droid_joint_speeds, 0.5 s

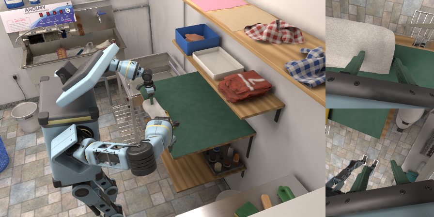R joints 128 47 -125 120 -79 58 30, 401 -194 1053, 9 18 -98, 58 -81 -9, 50. L joints 89 59 -100 82 91 -69 -159, 480 416 901, 0 -7 -100, 3 100 -7, 69. Torso joints 512. Base. Camera 147 -1102 2092, 21 74 -64, 95 -31 -5

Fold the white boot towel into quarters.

[0.00, 0.00, 0.00, 0.00, 0.00, 0.00, 0.00, 0.54, -0.01, -0.01, 0.02, 0.00, 0.03, 0.00, -0.01, 0.57, 0.000, 0.000, 0.000, 0.000]
